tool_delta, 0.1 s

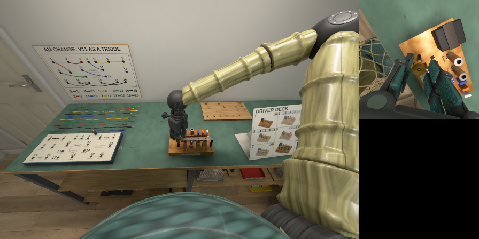R -7 535 410, 0 100 -1, 65 0 76, 31. Base. Camera 680, 0 71 71, 100 0 0

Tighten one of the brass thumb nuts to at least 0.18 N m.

R500499500500500538469 B500500500
